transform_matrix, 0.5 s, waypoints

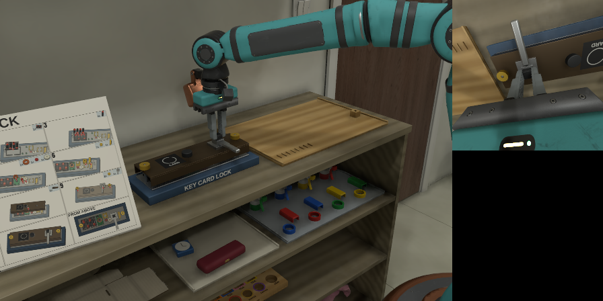R 731 165 100, -1 0 -100, 31 95 0, 17. Base. Camera 32 1051 592, 54 -72 -43, -81 -59 -4
matrix: -0.952 0.305 -0.006 0.731 0.305 0.952 -0.003 0.165 0.005 -0.005 -1.000 0.100; gripper: 0.017
base: 0.000 0.000 0.000

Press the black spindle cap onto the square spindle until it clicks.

matrix: -0.952 0.305 -0.006 0.731 0.305 0.952 -0.003 0.166 0.005 -0.005 -1.000 0.106; gripper: 0.032
